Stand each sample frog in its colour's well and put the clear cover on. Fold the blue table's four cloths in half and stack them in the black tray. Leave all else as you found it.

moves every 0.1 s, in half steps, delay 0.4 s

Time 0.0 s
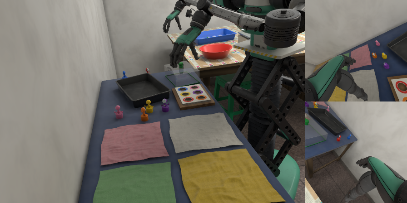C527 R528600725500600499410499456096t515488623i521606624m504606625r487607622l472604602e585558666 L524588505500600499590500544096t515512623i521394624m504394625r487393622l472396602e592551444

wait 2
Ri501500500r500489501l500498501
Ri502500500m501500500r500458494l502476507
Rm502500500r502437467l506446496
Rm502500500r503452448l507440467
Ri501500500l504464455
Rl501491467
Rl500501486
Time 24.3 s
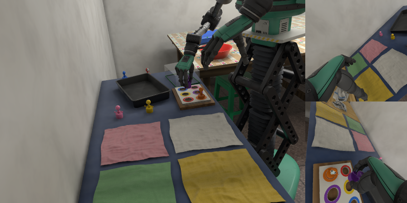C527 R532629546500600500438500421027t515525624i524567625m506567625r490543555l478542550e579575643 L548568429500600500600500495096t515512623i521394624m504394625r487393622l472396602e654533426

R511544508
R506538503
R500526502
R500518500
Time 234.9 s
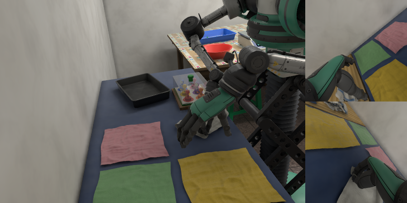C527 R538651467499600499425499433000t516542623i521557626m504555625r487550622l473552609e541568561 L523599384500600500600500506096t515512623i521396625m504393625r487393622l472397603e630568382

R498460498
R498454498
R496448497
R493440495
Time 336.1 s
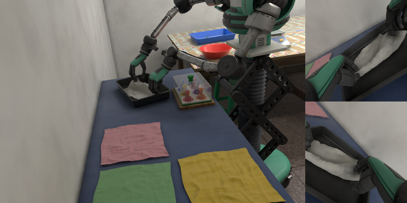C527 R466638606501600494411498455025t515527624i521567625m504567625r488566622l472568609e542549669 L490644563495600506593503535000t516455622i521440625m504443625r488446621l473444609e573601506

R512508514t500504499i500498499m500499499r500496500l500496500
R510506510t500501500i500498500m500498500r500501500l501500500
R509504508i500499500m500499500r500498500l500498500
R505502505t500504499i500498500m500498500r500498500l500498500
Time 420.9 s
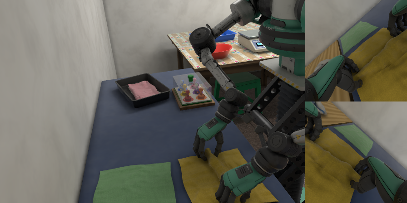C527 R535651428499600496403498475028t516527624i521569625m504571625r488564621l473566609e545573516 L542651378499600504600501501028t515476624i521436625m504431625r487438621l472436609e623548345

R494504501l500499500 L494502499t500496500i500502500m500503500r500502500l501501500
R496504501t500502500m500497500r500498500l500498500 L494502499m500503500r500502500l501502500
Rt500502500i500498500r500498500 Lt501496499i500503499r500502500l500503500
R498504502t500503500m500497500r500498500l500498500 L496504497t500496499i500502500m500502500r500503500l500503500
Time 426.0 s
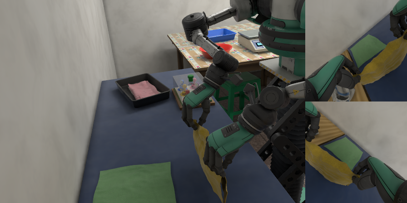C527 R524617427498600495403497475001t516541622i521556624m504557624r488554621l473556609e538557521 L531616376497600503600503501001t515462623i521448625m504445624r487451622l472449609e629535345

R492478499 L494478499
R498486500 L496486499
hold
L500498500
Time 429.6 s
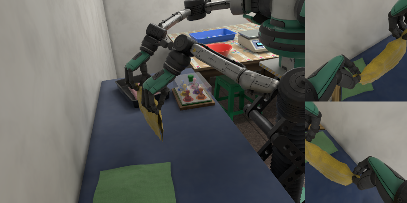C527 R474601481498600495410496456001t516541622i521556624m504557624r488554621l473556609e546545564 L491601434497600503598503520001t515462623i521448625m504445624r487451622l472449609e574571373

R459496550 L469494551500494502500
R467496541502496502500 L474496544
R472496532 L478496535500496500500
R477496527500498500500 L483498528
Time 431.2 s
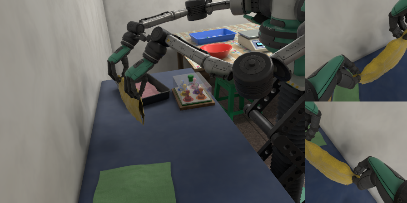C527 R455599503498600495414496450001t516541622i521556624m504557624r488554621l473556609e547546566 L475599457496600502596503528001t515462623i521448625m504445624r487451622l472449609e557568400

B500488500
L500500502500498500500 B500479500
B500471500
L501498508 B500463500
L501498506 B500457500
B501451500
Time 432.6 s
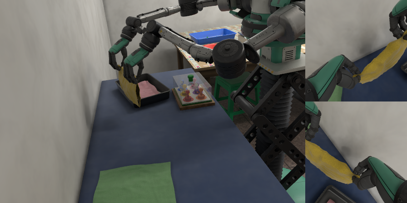C527 R451599545498600495414496450001t516541622i521556624m504557624r488554621l473556609e542546604 L471599498496600503596503528001t515462623i521448625m504445624r487451622l472449609e552568438

B501443500
B501448500
B500453500
B500459499
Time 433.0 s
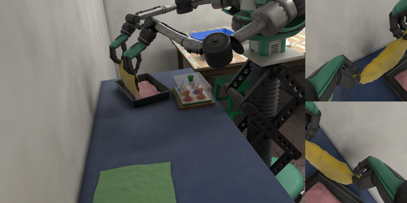C527 R447599570498600495414496450001t516541622i521556624m504557624r488554621l473556609e540546630 L467599524497600502596503528001t515462623i521448625m504445624r487451622l472449609e549568464

B500466500
B500473500
B500481500
B500490500
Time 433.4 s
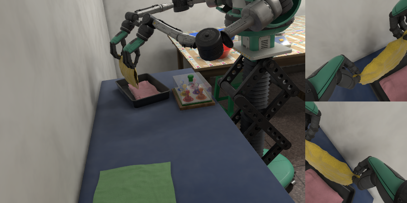C527 R445599591498600495414496450001t516541622i521556624m504557624r488554621l473556609e537546651 L465599545497600502596503528001t515462623i521448625m504445624r487451622l472449609e547568485

hold
hold
hold
hold
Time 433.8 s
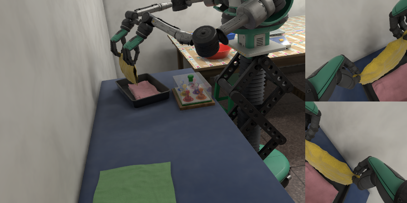C527 R444599601498600495413496450001t516541622i521556624m504557624r488554621l473556609e536546662 L464599555496600502596503528001t515462623i521448625m504445624r487451622l472449609e545568497

hold
hold
hold
R500498498
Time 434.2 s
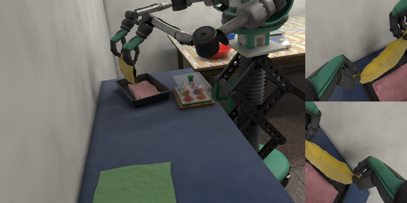C527 R444599600498600495414496450001t516541622i521556624m504557624r488554621l473556609e536546663 L464599554496600503596503528001t515462623i521448625m504445624r487451622l472449609e545568497

hold
hold
hold
hold
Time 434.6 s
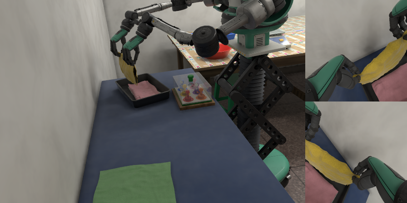C527 R444599601498600495414496450001t516541622i521556624m504557624r488554621l473556609e536546663 L464599554496600503596503528001t515462623i521448625m504445624r487451622l472449609e545568497

hold
R500504500 L500504500
R500512500 L498510500
R498520500500502500500 L496520499500502500500
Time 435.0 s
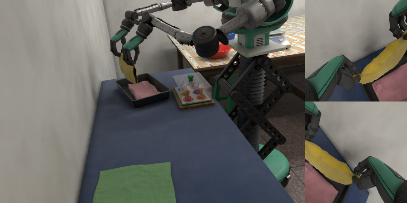C527 R444599600498600495414496450001t516541622i521556624m504557624r488554621l473556609e536546663 L464599554496600503596503528001t515462623i521448625m504445624r487451622l472449609e545568497

R498528502 L494528499
R496538501500502500500 L492536499500502500500
R496544501500502500500 L490542498500502500500
R494546501500504500500 L490548498500504500500
R495548503 L490548500
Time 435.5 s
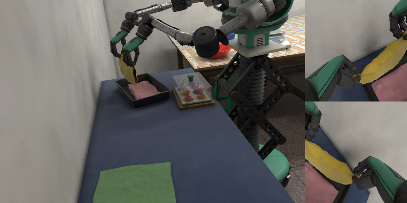C527 R444601600498600495413496450001t516541622i521556624m504557624r488554621l473556609e535547663 L463601554497600503596503528001t515462623i521448625m504445624r487451622l472449609e545569497

R500548502500504500500 L494548501500504500500
R505548505 L500546502
R515540507500502502500 L513542506
R527536511 L525536510
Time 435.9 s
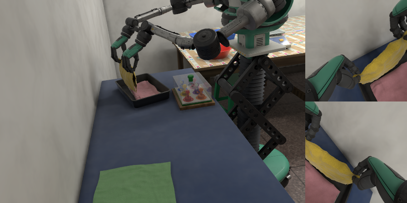C527 R443609601498600495412496452001t516541622i521556624m504557624r488554621l473556609e535550661 L462609554497600503596502526001t515462623i521448625m504445624r487451622l472449609e546571498

R536530514e517500529 L534530514
R540528517 L538526515
R538524515 L540526515e512514488
R538528515 L538530515
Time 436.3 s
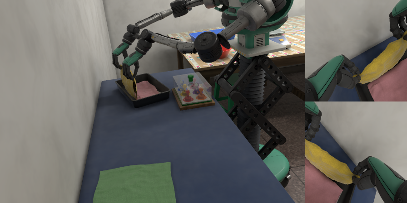C527 R443619601498600495412496454001t516541622i521556624m504557624r488554621l473556609e536554661 L461618555497600503597502524001t515462623i521448625m504445624r487451622l472449609e548575499

R536530514 L536532514
R534532514 L534532514
R534534512 L534532514
R532534514 L532534512
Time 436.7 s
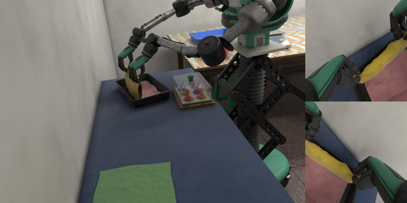C527 R451625604498600495411495454001t516541622i521556624m504557624r488554621l473556609e539555666 L469624557497600503597503524001t515462623i521448625m504445624r487451622l472449609e551579498

R532534512 L531534511
R529532511 L529534511
R527530511 L527530511
R523526510 L523526510
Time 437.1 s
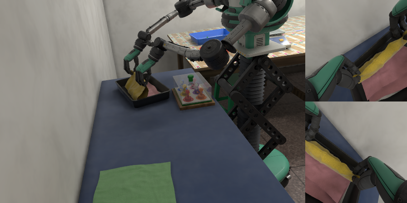C527 R458631607498600495411495454001t516541622i521556624m504557624r488554621l473556609e543556671 L476631560497600503597503524001t515462623i521448625m504445624r487451622l472449609e554582497

R519522507 L517520507
R513516504 L515518507
R510512504 L510512504
R508508503 L508508503
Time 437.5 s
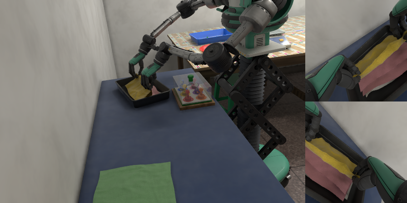C527 R463638609498600495411496454001t516541622i521556624m504557624r488554621l473556609e547558674 L481638562497600503597502524001t515462623i521448625m504445624r487451622l472449609e556586497

hold
hold
hold
R504498501t500503500 L504500501
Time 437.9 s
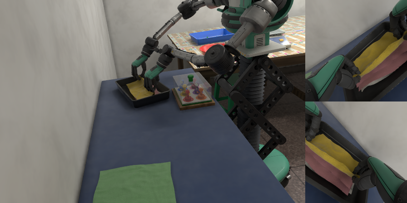C527 R467641610498600495411496454001t516541622i521556624m504557624r488554621l473556609e548560675 L484641564497600503597502524001t515462623i521448625m504445624r487451622l472449609e558588497

R508498501t499498501i500502500m500503500r499504501l499504501 L508500501t500499500i500499500m500497501r500495501l499495501
R511500504t499488502i500510501m500510501r500509500l498512501 L511500504t500508501i500488501m500489501r500489500l499487501
R513500504t499482502i500515501m500513501r500517500l500516500 L513498504t500514502i500484501m500487501r500478501l500481500
R515498507t500484502m500512501l500512499 L515498507t500514501i500486500m500488500r500484500l501484499
R515496507t500491500r500509500l501508499 L515496507i500491499r500490499e501498494
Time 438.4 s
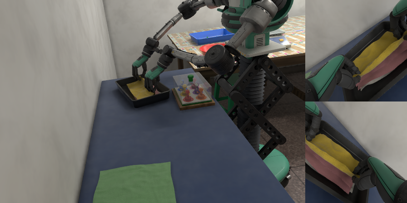C527 R467642611498600495411496454001t516541622i521556624m504557624r488554621l473556609e549560675 L485642564497600503597502524001t515462623i521448625m504445624r487451622l472449609e558588498

R515494507i500502500 L515494507r500497499l501496500
R515492505 L513490504i500497500
R513486504 L513486504
R511480504 L512480502
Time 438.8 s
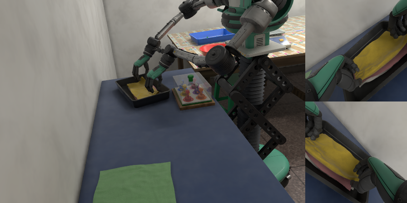C527 R470642611498600495411496454030t515525625i521570625m504570625r488569622l472571609e550560677 L488642565497600503597502524026t515474624i521434626m504432625r487431622l472431610e559589497

R508470501 L508472501
R506464503 L506464501
R502456500e503476509 L504456503
R500452500 L502452500
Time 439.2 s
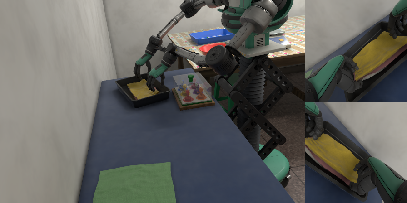C527 R473640613498600495411496454036t515522624i521572625m504573626r488572622l472575609e553559679 L490640566497600503597502524034t515478624i521429625m504429625r487429621l472427609e559588497

R498448498 L498450500
R498452498 L496452497
R494456497 L494456499
R494466497 L494466497
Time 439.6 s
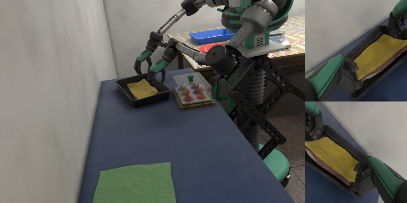C527 R474634613498600495411496454036t515522624i521572625m504573626r488572622l472575609e554555682 L492634566497600503597503524034t515478624i521429625m504429625r487429621l472427609e558587496

R494480497 L496480499e490488496
hold
R500500500
hold
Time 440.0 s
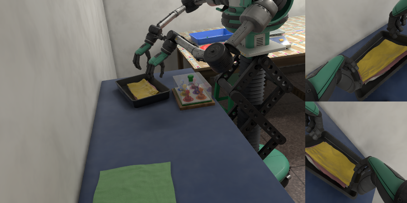C527 R473624613498600495411496454036t515522624i521572625m504573626r488572622l472575609e555552683 L491624566497600503597502524034t515478624i521429625m504429625r487429621l472427609e557585495

hold
R499498492t500494500i500506500m500505499r500506500l500505500 L498496489500502500500t500506500i500494500m500494500r500494500l500494500
R497494479500502500500t500489500i500511500m500511499r500511500l501508500 L496494479t500511500i500489500m500488500r500488500l501491500
R496490463500504500500 L490490462500504500500t500511500i500490500l500489500
R494488450500504500500l500504500 L486488449500504500500i500494500l500494500
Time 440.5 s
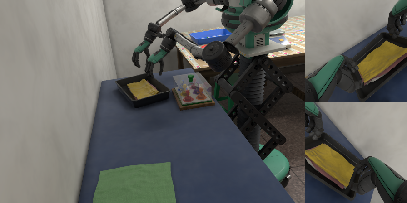C527 R473622613498600495411496454036t515522624i521572625m504573626r488572622l472575609e555551683 L491622566497600503597502524034t515478624i521429625m504429625r487429621l472427609e555583495

R493484434500506498500r500502500l499503500 L483484432500506500500l500497500
R493480424500508498500l499503500 L479482419500506500500
R491478411500508500500e452504449 L478480407500508500500
R492480407502508500500l500501500e449500443 L475480400502508500500
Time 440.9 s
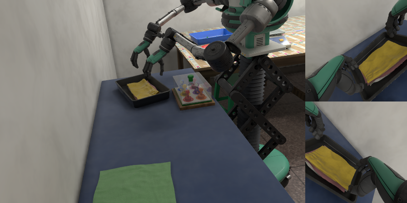C527 R472620608498600495411496455056t515512624i521582625m504583625r488583622l473582609e553552681 L489620561497600503597502522055t515488624i521418625m504418625r487417621l473416610e556583492

R490482403502508500500 L475480398502508500500e530468432
R491486401500508500500 L475484398500508500500
R489488401498508500500 L473488398500510500500
R490492403500510500500 L475494398500510500500
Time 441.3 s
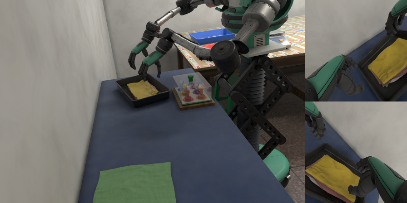C527 R470617592498600495409497460058t515511624i521583625m504583625r488584622l472586609e545553674 L485617545497600503598502518058t515490624i521417625m504417625r487417621l473414610e560580480

R490496403500510500500 L475496398500510500500
R491496401500510500500 L475496398500508500500
R491498401500508500500e474502406 L475498398500510500500
R491498401500508500500 L473496396500510500500
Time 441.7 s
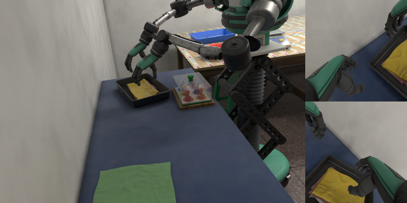C527 R468614573499600496406497465058t515511624i521583625m504583625r488584622l472586609e535555660 L480614524498600503599502511058t515490624i521417625m504417625r487417621l473414610e566574468

R490498403500508500500 L473496398500508500500
R492498405500510500500 L475496400500508502500e514478480
R492496415500508500500 L479498411500508502500e509480485
R493496426500506500500 L481498422500506500500
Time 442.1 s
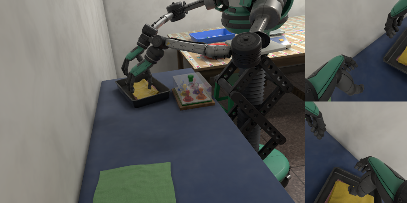C527 R466614553499600496404498471058t515511624i521583625m504583625r488584622l472586609e529557642 L474614504498600503600502504058t515490624i521417625m504417625r487417621l473414610e572570460

R494496440500506500500 L484496438500506500500
R496500453 L488498451
R498500467500504502500 L492498464
R498498477 L494498477500502500500
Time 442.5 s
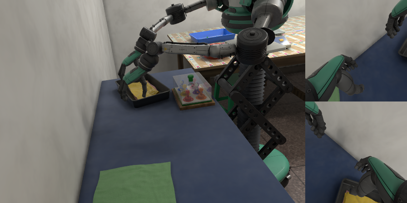C527 R464613535500600497403499477058t515511624i521583625m504583625r488584622l472586609e527557622 L469613485498600504600502499058t515490624i521417625m504417625r487417621l473414610e575565456

L496498489
hold
R500500500
hold
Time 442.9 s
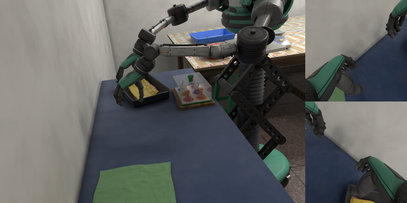C527 R463613526500600497402499480058t515511624i521583625m504583625r488584622l472586609e528556609 L467613476499600504600502496058t515490624i521417625m504417625r487417621l473414610e575564456

L502500500
B500501500
B500506500
B501513500
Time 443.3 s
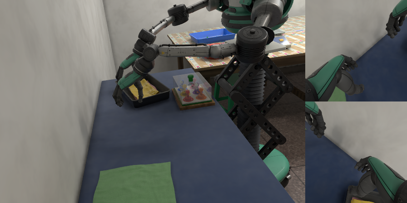C527 R463613525499600497402499480058t515511624i521583625m504583625r488584622l472586609e529556607 L466613475499600504600501496058t515490624i521417625m504417625r487417621l473414610e574564456

B501522500
B501529500
B501536500
B501541500
B502547500
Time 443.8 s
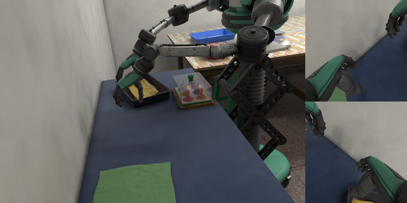C527 R463613524499600496402498480058t515511624i521583625m504583625r488584622l472586609e529556605 L467612473499600503600501496058t515490624i521417625m504417625r487417621l473414610e574564454

B502551500
B502556501
B502559501
B502562501
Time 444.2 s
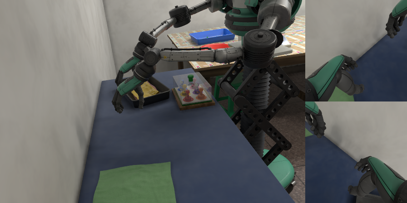C527 R464613510499600496402498480058t515511624i521583625m504583625r488584622l472586609e530556592 L468613459499600504600501496058t515490624i521417625m504417625r487417621l473414610e575564441

B502563500
B502564500
B503563500
B503562500
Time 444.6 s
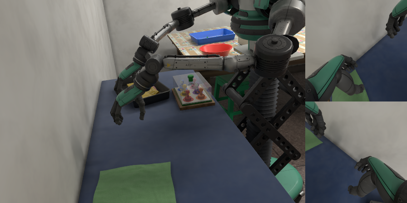C527 R466613488499600496402499480058t515511624i521583625m504583625r488584622l472586609e531556570 L470613437499600504600501496058t515490624i521417625m504417625r487417621l473414610e577564419

B502560501
B502557500
B502553500
B502549500
